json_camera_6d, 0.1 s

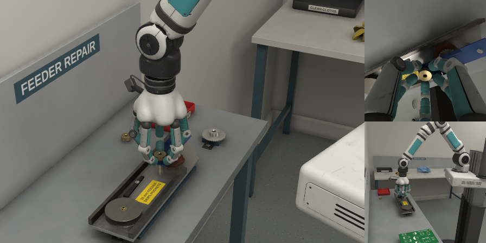R -45 65 1164, -2 87 50, 97 14 -21, 31, tips 0 -24 147, 22 -7 147, 13 19 146, -14 19 146, -23 -7 147. Base. Camera 725, 2 -87 -50
{"arm": {"position": [-0.045, 0.065, 1.164], "rotation": [0.247, -0.481, 0.841, 0.969, 0.138, -0.205], "gripper": 0.031, "thumb": [0.000, -0.024, 0.147], "index": [0.022, -0.007, 0.147], "middle": [0.013, 0.019, 0.146], "ring": [-0.014, 0.019, 0.146], "little": [-0.023, -0.007, 0.147]}, "base": [0.000, 0.000, 0.000]}

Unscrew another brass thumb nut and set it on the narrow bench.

{"arm": {"position": [-0.045, 0.065, 1.164], "rotation": [0.241, -0.482, 0.842, 0.970, 0.134, -0.200], "gripper": 0.025, "thumb": [0.000, -0.019, 0.146], "index": [0.018, -0.006, 0.147], "middle": [0.012, 0.016, 0.146], "ring": [-0.011, 0.016, 0.146], "little": [-0.019, -0.006, 0.147]}, "base": [0.000, 0.000, 0.000]}
